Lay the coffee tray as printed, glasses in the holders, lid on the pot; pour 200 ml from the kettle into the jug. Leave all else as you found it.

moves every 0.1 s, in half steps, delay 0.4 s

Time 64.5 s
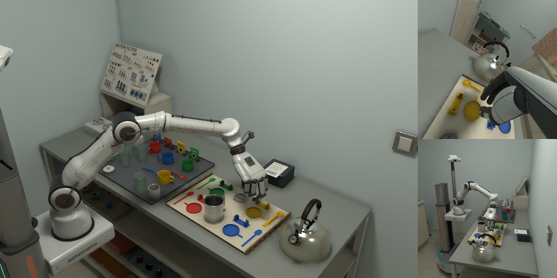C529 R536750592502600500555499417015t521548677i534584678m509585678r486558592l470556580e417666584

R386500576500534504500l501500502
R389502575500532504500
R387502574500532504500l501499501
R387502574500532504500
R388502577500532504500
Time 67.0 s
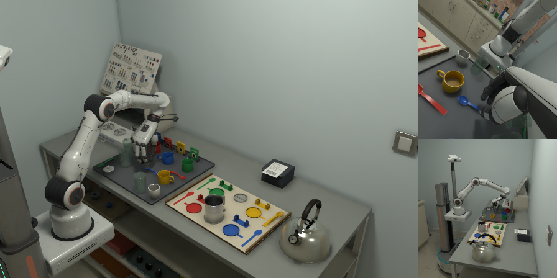C529 R423759672500600500443500418015t521548677i534584678m509585678r486557594l470555584e388664617

R503498495
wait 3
R499512497t500496500i500504500m500504500
R499526497
R500536496500502500500
R500536496
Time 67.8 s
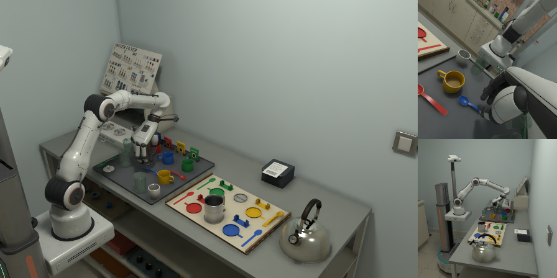C529 R423759672500600500443500418015t521548677i534584678m509585678r486557594l470555584e388664617

R502532496
R501526498
R499520497
R499514497
R499506497
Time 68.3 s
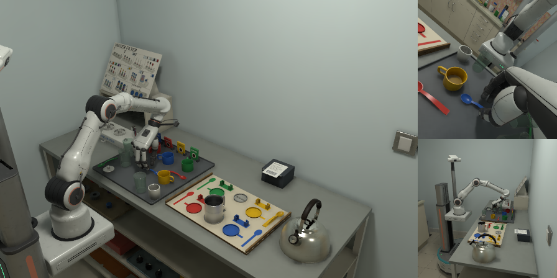C529 R423768671500600500443500418023t521545677i534588678m509589678r486557594l470555584e389666619

R499506497
hold
hold
R499504497t500503500i500497500m500497500
R499500497t500505500i500495500m500495500
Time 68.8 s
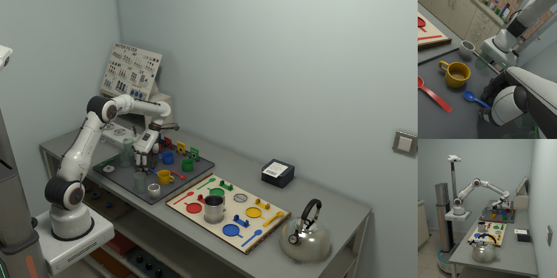C529 R423771671501600500443501418022t521546677i534588678m509589678r486557594l470555584e390667619

Rt500506500i500494500m500495500
Rt500506500i500494500m500495500
Rt500507500i500494500m500495500
Rt500508499i499494500m500495500
Rt500510499i499494500m500495500
R498500495t500510499i500494500m500495500
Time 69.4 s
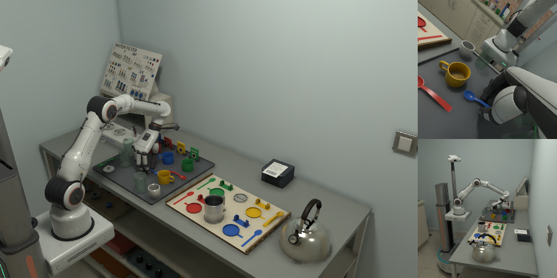C529 R423771672501600501443501418013t521548678i534581678m509582678r486557594l470555584e390667619

R498488495t500506498i500498499m500499499
R500470496t501509497i499497498m500498498r500500498l500500498
R505442491500498500500r500500496l500500496
R514422482500494500500m500496498r500500496
R537420459500488500500t501507498i499496499r500500496l501501496
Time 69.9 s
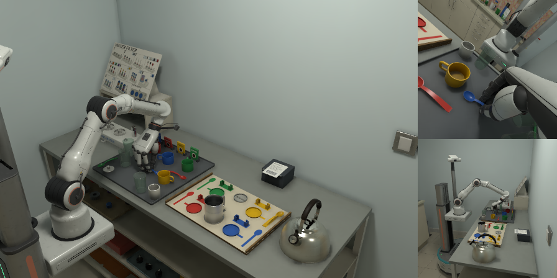C529 R423770671500600500443500418005t521551678i535577679m509578679r486557594l470555584e389666619

R561432435500480500500r500500496l501501497
R575452417497474501500
R584468408497470501500r500501497l500501498
R589480402498468499500
R588486401498468499500
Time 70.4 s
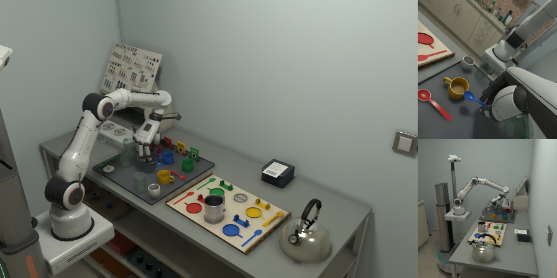C529 R431752663500600501451501413004t521552678i534577679m509579678r486557588l470556579e388659610

R588488401496470498500r499502498l500501499
R589490402497470496500
R589490402497468496500
R588490404497468496500
R588488404497468496500
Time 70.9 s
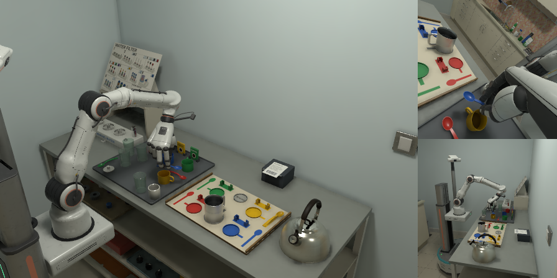C529 R454746638499600501478501403004t521552678i534577679m509579678r486558585l470558576e389653598

R588488401499468497500
R588488401499468497500
R588490404497470496500
R589488402497468496500
R589488402500468496500
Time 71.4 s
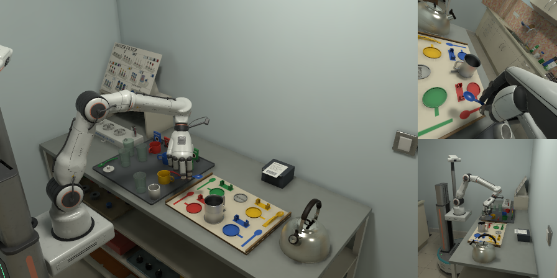C529 R478744611499600501508501400004t521552678i534577679m509579678r486559584l469558576e390649587

R589488402500468496500
R589488402498468495500
R589488402498468495500
R587490403500470496500
R588496404500470496500
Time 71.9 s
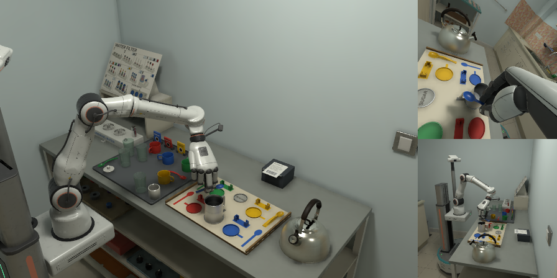C529 R502741585498600501536502407004t521552678i534577679m509579678r486559584l469558576e393649578

R588510404498468495500
R580532411498470495500
R570554422500476496500
R550576443500482496500
R529584466499490493500
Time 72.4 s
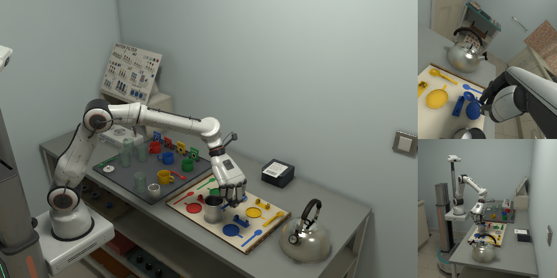C529 R526741559498600500562502422004t521552678i534577679m509579678r486559584l469558576e402652570

R513568484498496495500
R503544495
R498520499
hold
hold
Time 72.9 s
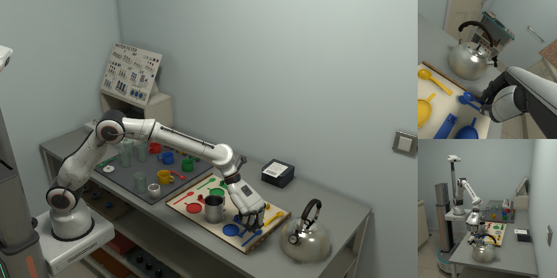C529 R538760546499600500573501432004t521552678i534577679m509579678r486559584l469558576e413660564

hold
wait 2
R496496503
hold
hold
R497498501
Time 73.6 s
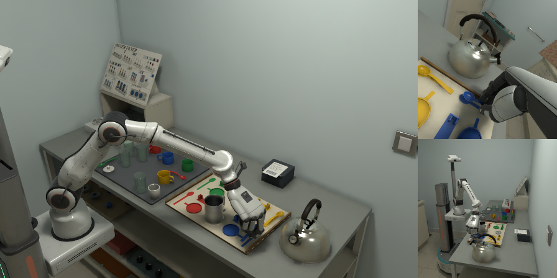C529 R538762545500600500573500432004t521552678i534577679m509579678r486559584l469558576e414660564

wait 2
R500508500
R503520499
R501526498
R498522499
R497516501
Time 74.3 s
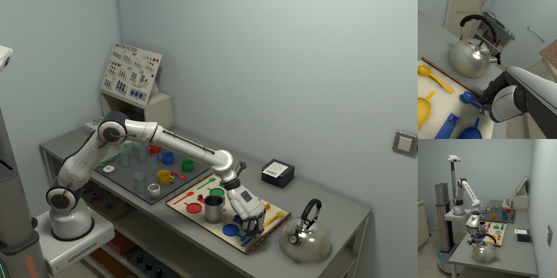C529 R538763546500600500573500431004t521552678i534577679m509579678r486559584l469558576e414660565

R497510501
R497504501
hold
hold
Rt501504499i500498499m500498499
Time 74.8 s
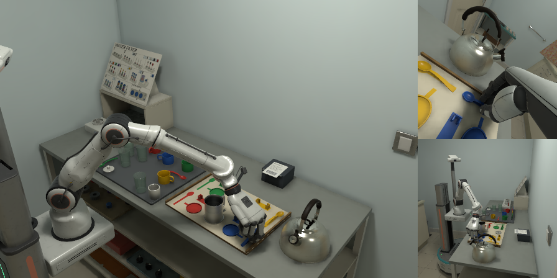C529 R539769546500600500573500432004t521552678i534577679m509578678r486559584l469558576e416662565

Rt500501500i500500501m500500501
Rt500499500i500501500m500501500
Rt500498500i500502500m500502500
Ri500503499m500503499
Rt500497500i500503500m500504500
